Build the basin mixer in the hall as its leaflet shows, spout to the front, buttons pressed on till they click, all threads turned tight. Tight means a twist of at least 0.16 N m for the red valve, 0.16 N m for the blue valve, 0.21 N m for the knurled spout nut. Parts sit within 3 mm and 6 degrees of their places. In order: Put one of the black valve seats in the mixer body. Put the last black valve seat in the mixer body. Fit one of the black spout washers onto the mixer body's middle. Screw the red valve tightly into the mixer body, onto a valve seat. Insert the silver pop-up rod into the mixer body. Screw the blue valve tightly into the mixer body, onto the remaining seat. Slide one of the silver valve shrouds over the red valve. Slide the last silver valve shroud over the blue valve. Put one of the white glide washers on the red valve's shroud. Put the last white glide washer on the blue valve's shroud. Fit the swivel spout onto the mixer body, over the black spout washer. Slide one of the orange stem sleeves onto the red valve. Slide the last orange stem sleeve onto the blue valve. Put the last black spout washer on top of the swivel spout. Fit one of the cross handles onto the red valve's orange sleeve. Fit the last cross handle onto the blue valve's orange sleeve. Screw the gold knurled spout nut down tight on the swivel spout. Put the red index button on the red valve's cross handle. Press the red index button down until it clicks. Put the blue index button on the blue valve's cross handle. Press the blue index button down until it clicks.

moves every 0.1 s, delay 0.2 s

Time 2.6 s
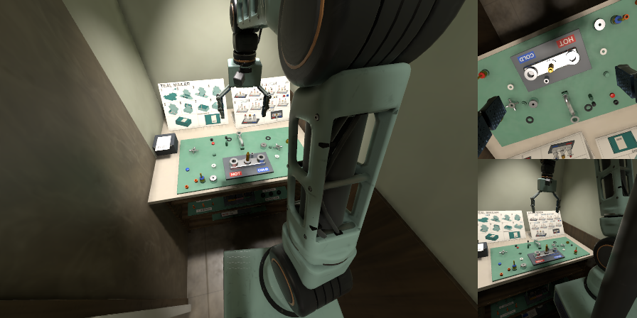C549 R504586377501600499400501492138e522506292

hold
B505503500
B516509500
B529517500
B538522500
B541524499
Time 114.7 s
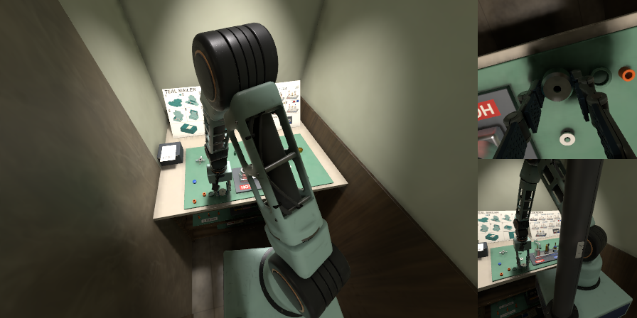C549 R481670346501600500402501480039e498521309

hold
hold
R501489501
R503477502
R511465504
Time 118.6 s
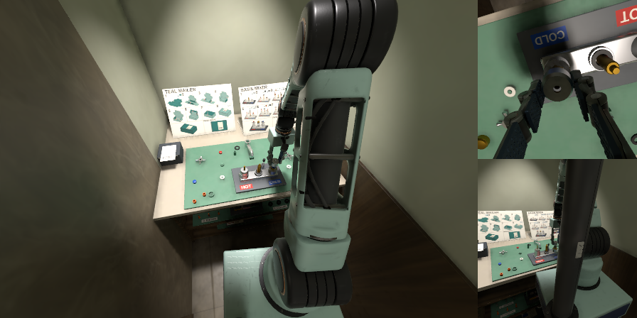C549 R543646374501600499402500480039e530515312

R500505500
R500506500
R500506500
R500505500
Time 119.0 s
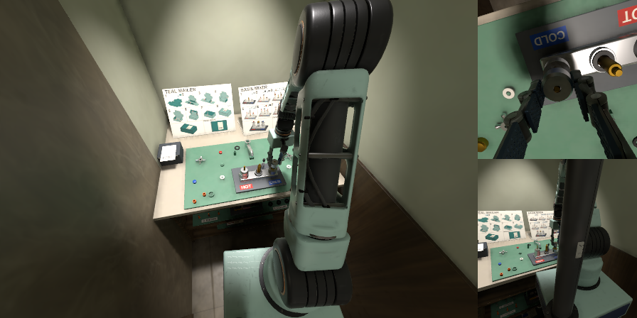C549 R543649374501600499402500480039e530516313

R500505500
R500505500
R500505500
R500505500
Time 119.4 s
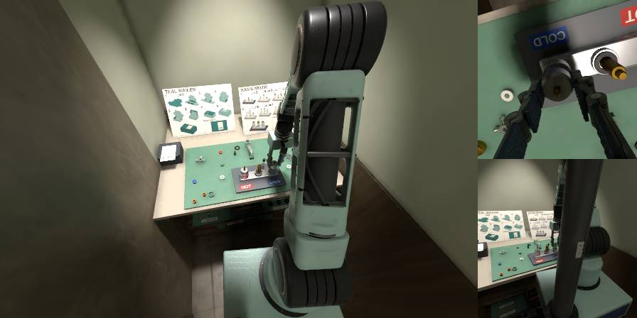C549 R543651373501600499402500480039e531517314

R500506500
R500506500
R500505500
R500504500
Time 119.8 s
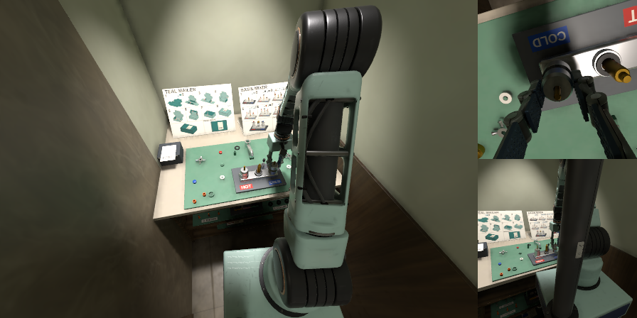C549 R544653373501600499402500480039e531518316

hold
hold
R500500500
hold
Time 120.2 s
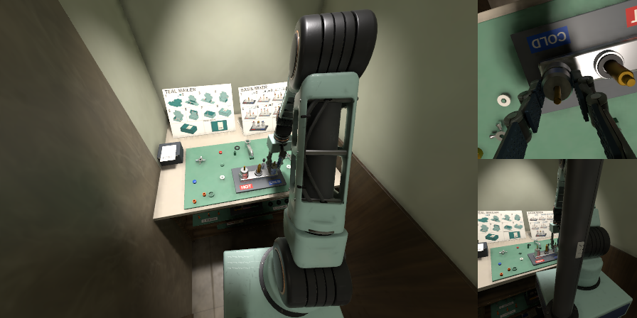C549 R544655373500600499402500480039e531519317

hold
R500500500500500500512
hold
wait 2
R500496500
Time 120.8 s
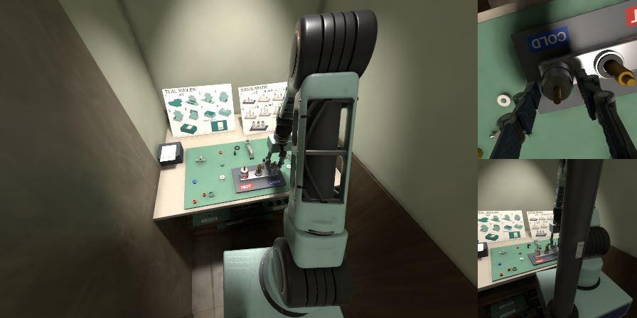C549 R544655373500600499402500480051e531519317

R500486500
R500474500500500500485
R501462501
R506462503
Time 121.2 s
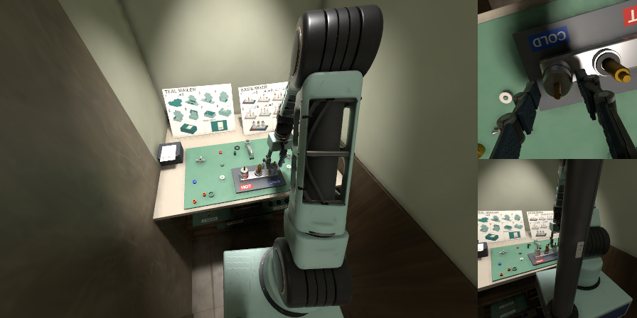C549 R544647373500600500402500480046e531516313

R513471506e501493490
R521488510
R528507514
R533522516
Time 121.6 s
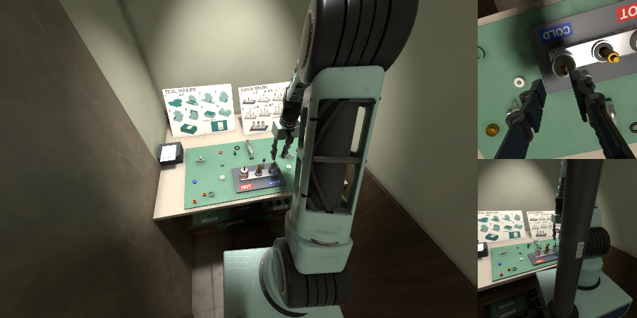C549 R549637376500600500402500480036e532513309

R533531516
R529535515
R525535513
R520531510
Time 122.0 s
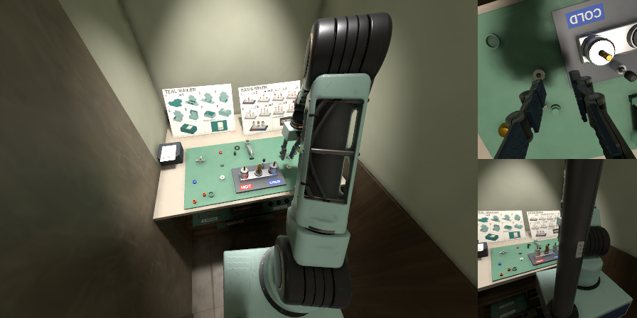C549 R562649383500600499402500480036e539523321

R513523506
R507514503
R503506501
hold
